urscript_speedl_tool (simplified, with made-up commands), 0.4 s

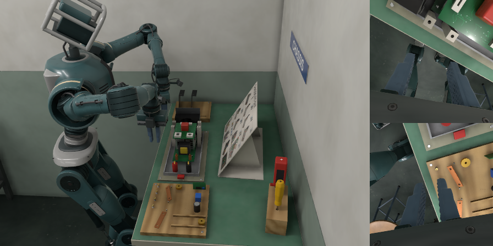R -152 785 1206, 1 100 0, 99 -1 -17, 18. L -131 826 1489, -1 100 0, 20 0 -98, 46. Base. Camera 995, -2 51 86, 100 4 0

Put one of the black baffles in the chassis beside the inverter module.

right: speedl(in_tool([0.000, 0.000, 0.000, 0.00, 0.00, 0.00]), a=5)
right: rq_move(214)
left: speedl(in_tool([0.000, 0.000, 0.000, 0.00, 0.00, 0.00]), a=5)
left: rq_move(149)
set_base([-0.032, -0.036, 0.162])
